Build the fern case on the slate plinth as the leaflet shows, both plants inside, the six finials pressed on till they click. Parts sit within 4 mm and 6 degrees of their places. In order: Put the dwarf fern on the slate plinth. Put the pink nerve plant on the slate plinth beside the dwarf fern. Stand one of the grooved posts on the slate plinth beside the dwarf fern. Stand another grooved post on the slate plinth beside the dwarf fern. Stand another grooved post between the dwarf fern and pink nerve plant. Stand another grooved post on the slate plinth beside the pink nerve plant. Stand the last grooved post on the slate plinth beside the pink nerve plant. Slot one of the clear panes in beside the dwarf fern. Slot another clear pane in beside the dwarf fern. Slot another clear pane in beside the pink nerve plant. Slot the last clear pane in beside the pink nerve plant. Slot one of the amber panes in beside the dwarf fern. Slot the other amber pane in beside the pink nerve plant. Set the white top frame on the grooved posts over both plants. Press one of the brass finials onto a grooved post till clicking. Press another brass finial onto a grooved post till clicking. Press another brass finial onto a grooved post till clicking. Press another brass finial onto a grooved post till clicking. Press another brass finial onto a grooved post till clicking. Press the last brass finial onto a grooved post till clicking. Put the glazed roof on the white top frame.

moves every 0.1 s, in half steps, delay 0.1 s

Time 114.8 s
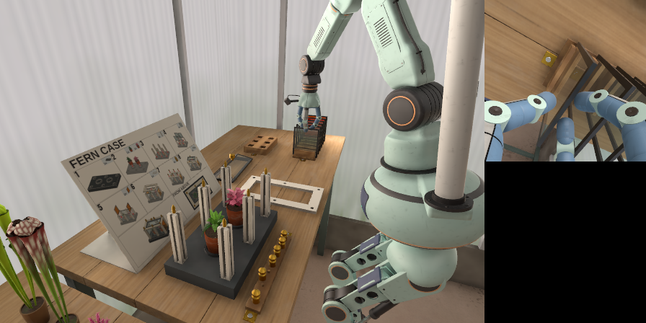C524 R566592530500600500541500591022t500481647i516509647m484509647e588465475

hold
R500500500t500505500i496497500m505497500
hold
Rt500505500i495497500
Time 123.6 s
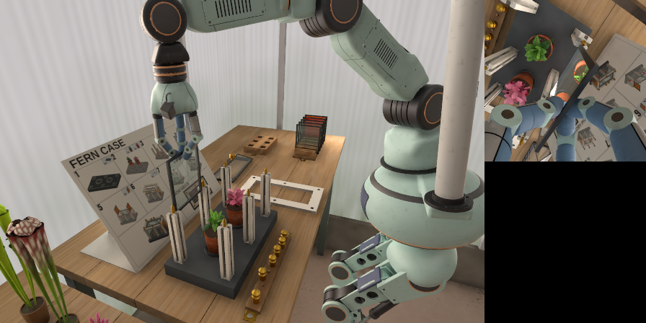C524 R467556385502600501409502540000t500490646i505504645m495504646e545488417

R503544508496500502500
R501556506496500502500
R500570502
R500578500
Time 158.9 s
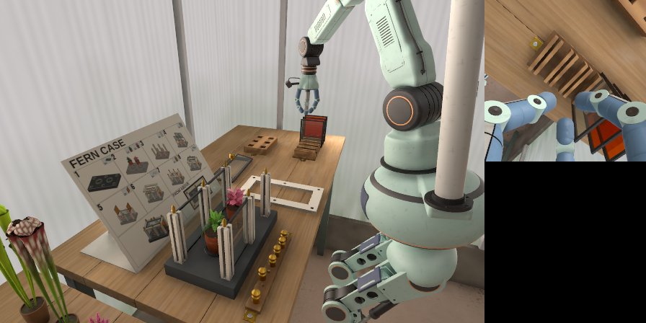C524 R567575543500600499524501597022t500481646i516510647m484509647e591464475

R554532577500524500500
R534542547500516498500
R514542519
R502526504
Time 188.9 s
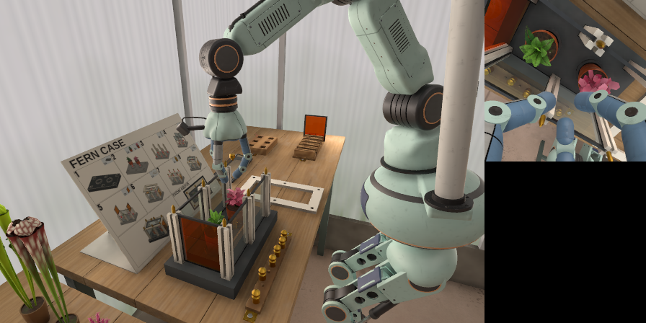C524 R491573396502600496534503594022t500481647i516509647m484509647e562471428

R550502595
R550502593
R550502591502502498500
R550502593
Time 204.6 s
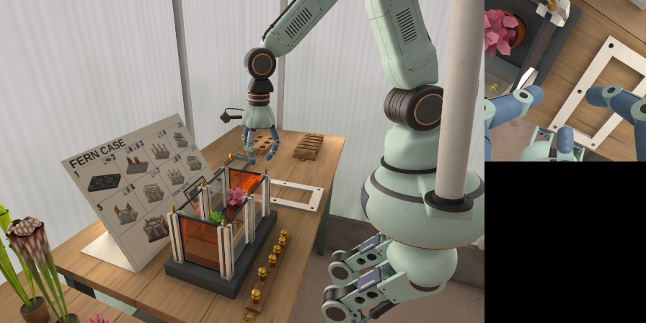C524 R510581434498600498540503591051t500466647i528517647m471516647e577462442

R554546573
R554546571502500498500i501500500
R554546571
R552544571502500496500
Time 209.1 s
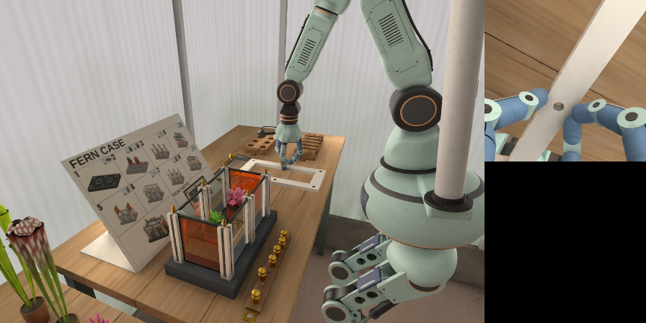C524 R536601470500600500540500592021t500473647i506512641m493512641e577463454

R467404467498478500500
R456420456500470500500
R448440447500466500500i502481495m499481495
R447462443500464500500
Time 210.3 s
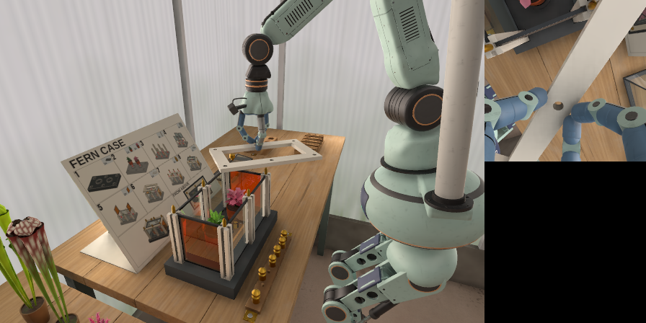C524 R506571437498600500469499595021t500472647i507512641m493512641e580460443

R447490441500462500500
R447490443500462500500
R447490443500462502500
R449490443500464502500
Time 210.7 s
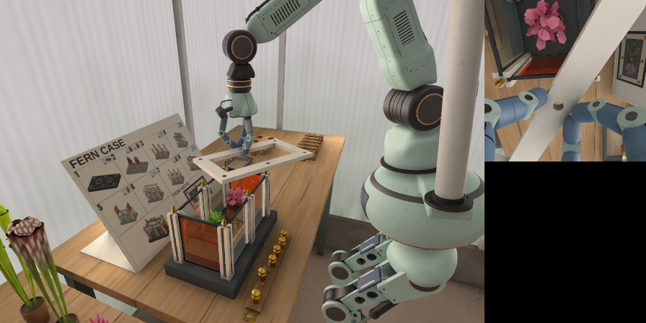C524 R495569424498600500443499582021t500472647i507512641m493512641e571464438

R447488443500464502500
R447490443500464502500
R447490443500462500500
R447494443502462500500
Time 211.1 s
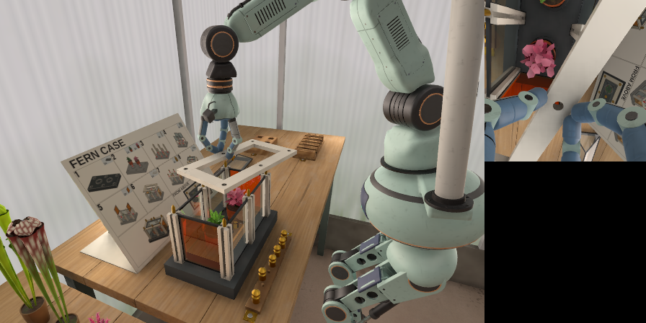C524 R483567411497600500423497564021t500472647i507512641m493512641e562470433

R452512450502468502500
R463530461500474502500
R480538478500484500500
R493538493
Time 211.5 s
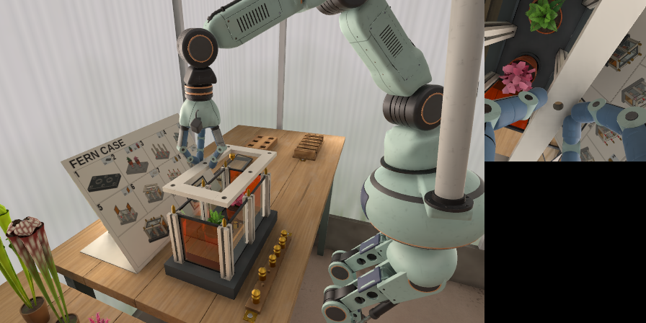C524 R473569400496600501410496543021t500472647i507512641m493512641e553478427

R500522500
hold
hold
R500500500
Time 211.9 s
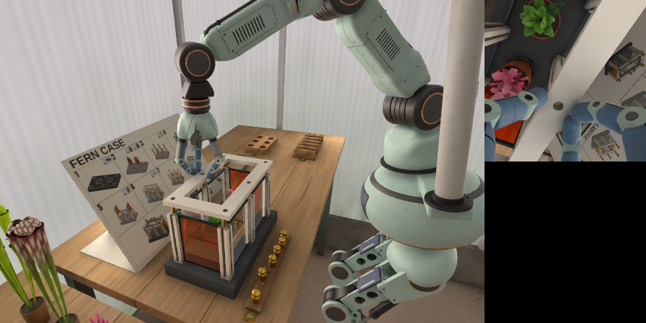C524 R473574399496600501409496540021t500472647i507512641m493512641e551480426

hold
R500506502500502500500
R500510504502504500500
R500516502t500528486i504482497m496481496
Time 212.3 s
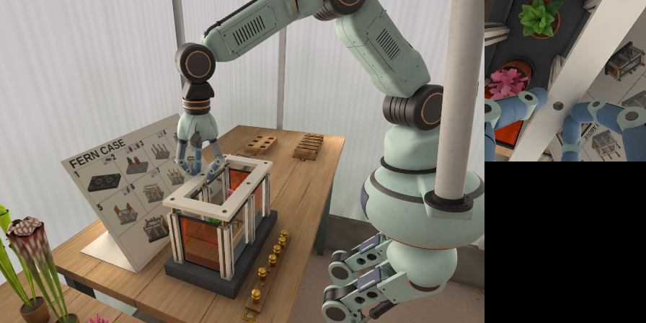C524 R472575400496600501409496541021t500472647i507512641m493512641e551480426

R500522500
R500524500
R500522500t500522490i501488498m499488497
R500512500t500508497i500497499m500496499
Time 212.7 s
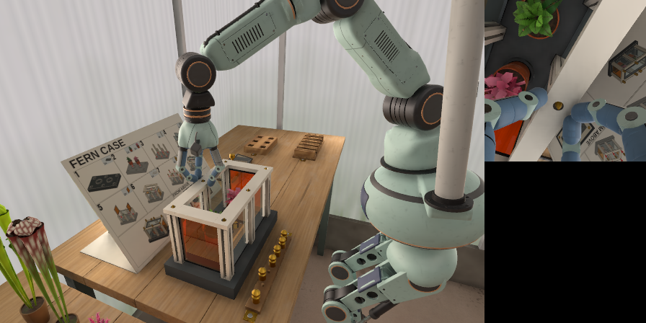C524 R472580400496600502409496542021t500472647i507512642m493512641e550481425

Rt500499500i501500500m499500500
Rt500496500i503501500m497501500
Rt500495500i505502501m495502501
Rt500489499i519507503m481507503
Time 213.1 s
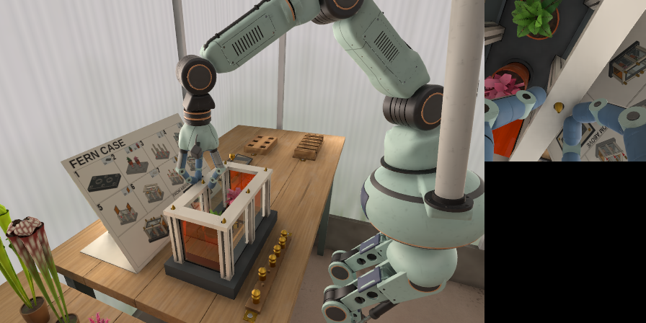C524 R472581400496600502409496542025t500470647i508513641m492513641e549482425

Rt500493499i521506504m480506504
Rt500498500i517504504m483504504
Ri509501502m491501502
Ri504500501m496500501
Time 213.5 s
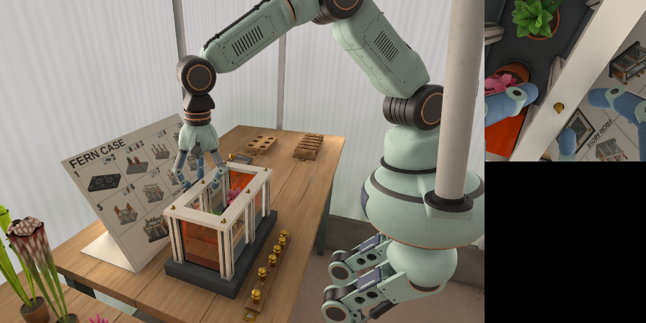C524 R472581400496600502409496542054t500463647i528518646m472518646e549482425

hold
hold
R500482500
R500460498i501500500m499500500
R507436487
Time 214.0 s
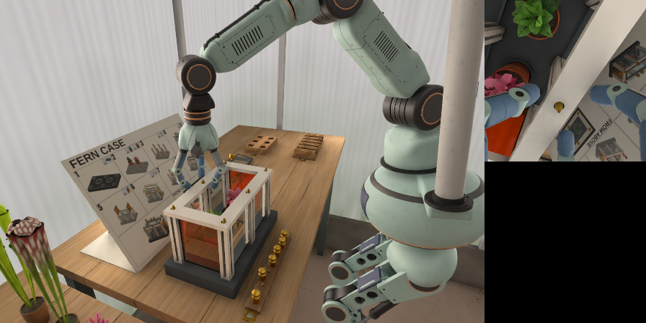C524 R472580400496600502409496542055t500464647i530518646m470518646e550482425

R519426470t500507499i496497500m504497500
R533448443500498498500t500513499i490494500m510494500
R545482422t500512500
R552504412498500498500t500501500i499499500m501499500
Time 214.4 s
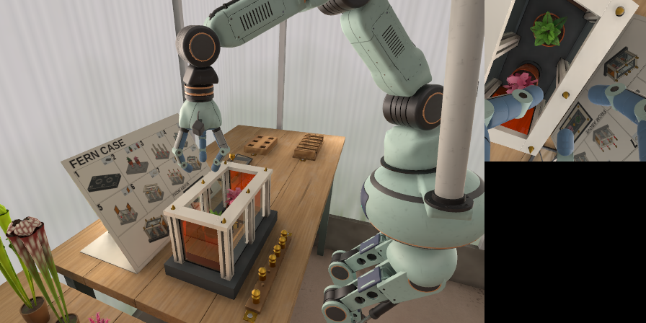C524 R477567393496600502409496541046t500470646i527516646m473516646e555477424

R554512408498498496500t500505498i492495497m508495497
R552514412t500503500i496498500m503498500
R552518410498498498500t500507498i491495497m508495497
R552528412t500513495i485491493m515491493
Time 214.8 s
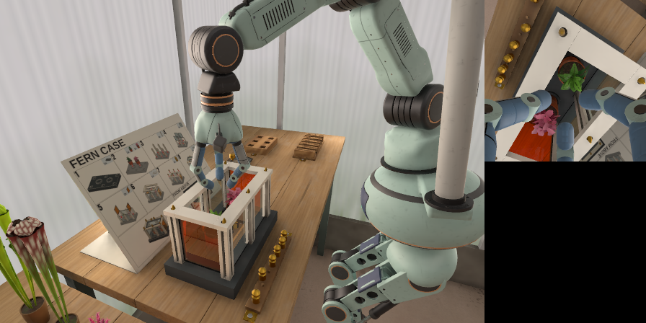C524 R488568374498600502409498540029t500477645i519511645m481511645e559476416

R549538418498500498500t500502499i497498499m503499499
R547554424498498496500t500506498i492495497m508495497
R538568437t500492504i509505505m491505505
R528586452i508505504
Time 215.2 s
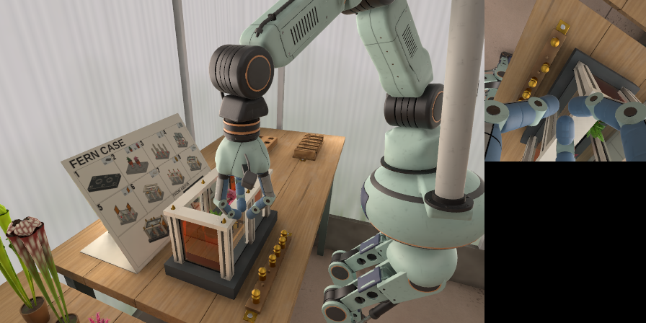C524 R500577356500600501408499540012t500484643i511506642m489507642e560478407

R519594468498500500500
R512600481
R505594492498500500500
R502574498
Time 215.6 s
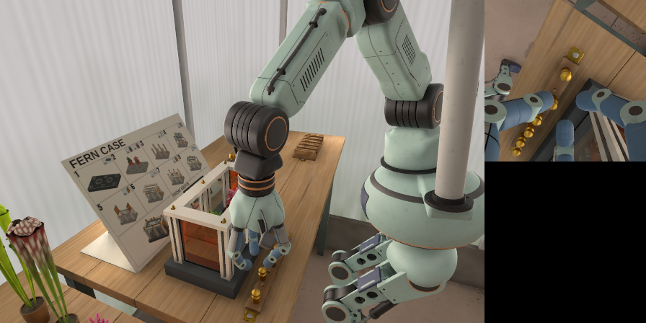C524 R505599348501600501408500539027t500478646i518511646m481511646e554489398

R502552500
R500526500
hold
R500500502
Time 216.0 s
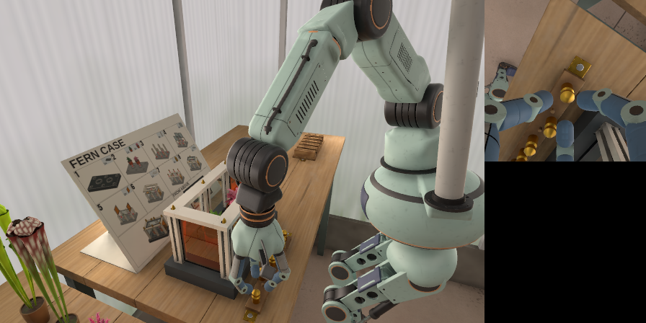C524 R505609348501600500408500539028t500478647i519511646m481511646e552492396

hold
R500502500
R500514500
R500530500
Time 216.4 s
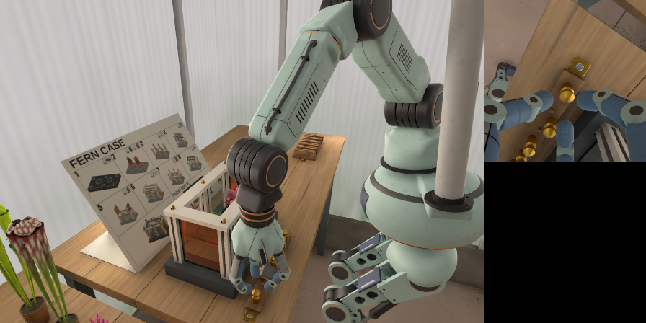C524 R505609348501600500408500539028t500478647i519511646m481511646e552492396

R500536500
R498534500
R500522502
R500506502
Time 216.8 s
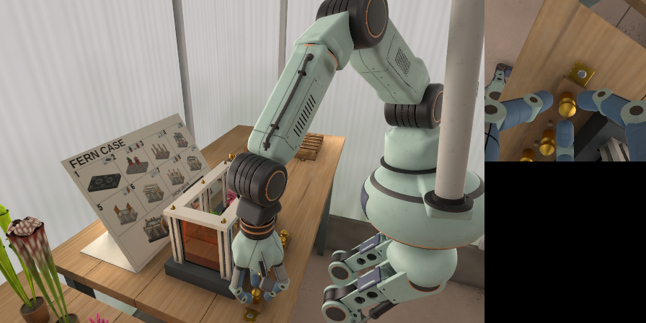C524 R505616348501600500408500539028t500478647i519511646m481511646e550496395

hold
Rt500505500i496498500m504498500
hold
Rt500505500i496498500
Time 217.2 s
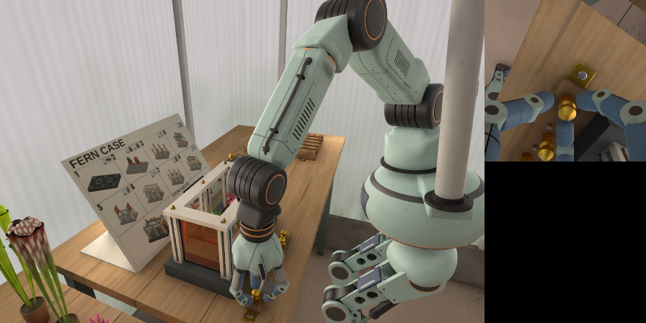C524 R505617348501600500408500539024t500480647i517510646m482510646e550496395

Rt500505500i496498500m504498500
Rt500505500i496498500m504498500
Rt500505500i496498500m504498500
Rt500501500i499499500m501500500
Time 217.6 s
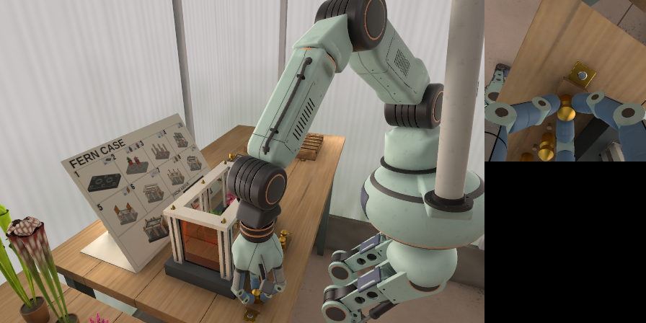C524 R505617348501600500408500539015t500486647i513508647m486508647e550496395

Rt500516491i480488487m520488487
Rt500530478i464479467m536479467
Rt500537468i457475450m543475451
R500498500
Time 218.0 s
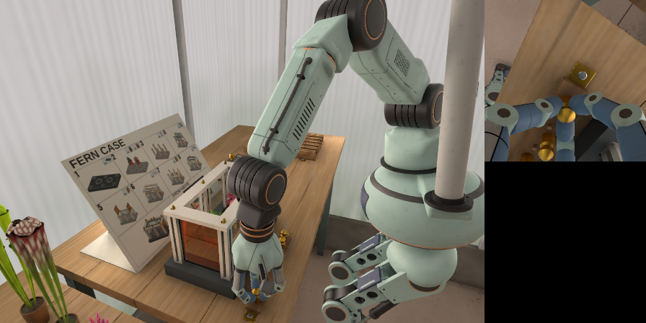C524 R505617348501600500408500539009t500489645i511506645m489507645e550496395

R500490500t500535471i459476453
R500482500t500534472
R500478500
R500478500
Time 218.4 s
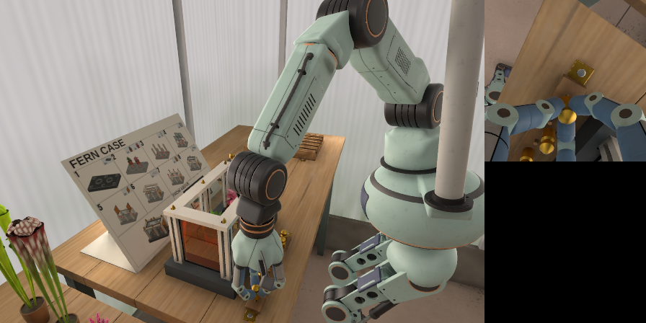C524 R505614348500600500408500539008t500490644i511506645m489507645e550495395

hold
R500496500
hold
hold
R500482500
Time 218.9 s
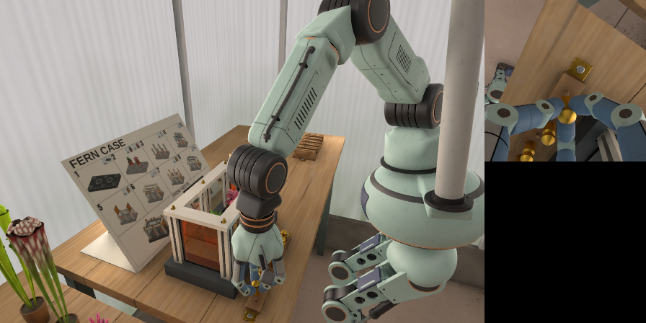C524 R505612348501600500408500539008t500490644i511506645m489507645e551493396

R500460498
R500436500i458477452
R498414500
R492402503
